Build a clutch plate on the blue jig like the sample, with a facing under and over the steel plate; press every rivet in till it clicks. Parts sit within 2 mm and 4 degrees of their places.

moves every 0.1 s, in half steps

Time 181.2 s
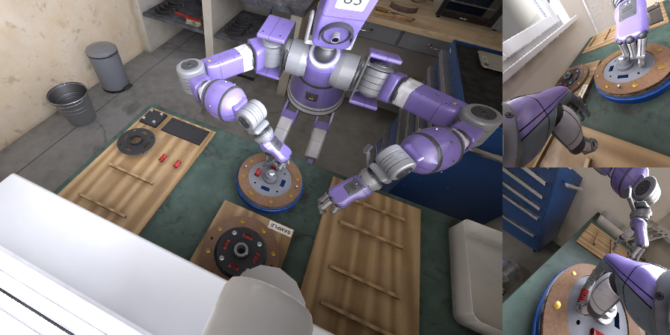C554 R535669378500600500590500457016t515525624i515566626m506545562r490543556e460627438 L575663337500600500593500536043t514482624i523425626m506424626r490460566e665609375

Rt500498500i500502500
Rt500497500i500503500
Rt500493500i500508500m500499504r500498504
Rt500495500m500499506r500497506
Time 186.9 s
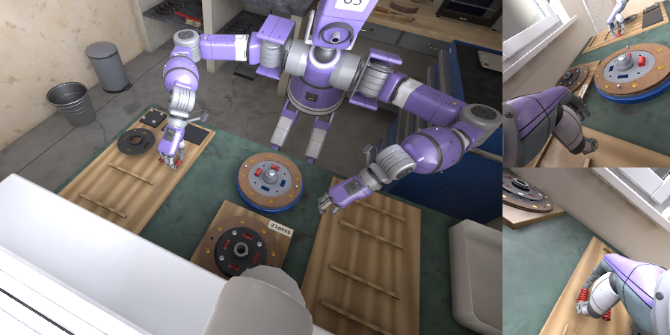C554 R449675381500600500459500409015t515525624i515565625m507544574r490540566e451622478 L575663337500600500593500536043t514482624i523425626m506424626r490460566e665609375

Rt501508498i501492497m500500497r500500497
Ri501493498m500500497r500500497
R500494500t500508498i501492498m500500497r500500497
R500482500m500500497r500500497
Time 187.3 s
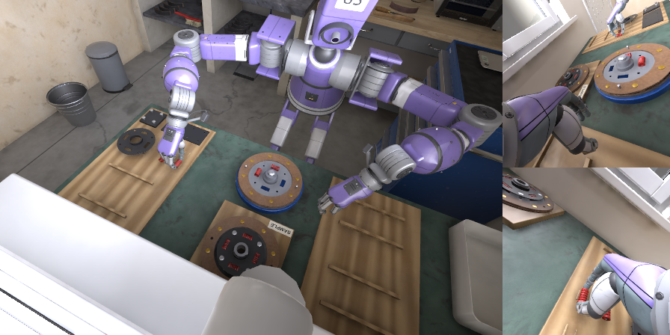C554 R449674381500600500459500409014t515526624i516564625m507544570r490540562e451622478 L575664337500600500593500536043t514482624i523425626m506424626r490460566e665609375

R500466500m500500497r500500497
R500454500
R510436498m500500497r500501497
R527418494
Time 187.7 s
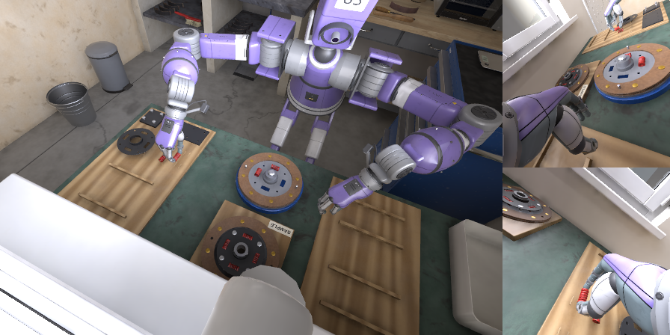C554 R450663381500600500458500409014t515526624i515565625m507544566r490541558e451621478 L575663337500600500593500536043t514482624i523425626m506424626r490460566e665609375

R556426488m500500497e498478475
R585454482m500500497r500501499
R604484479
R612498476
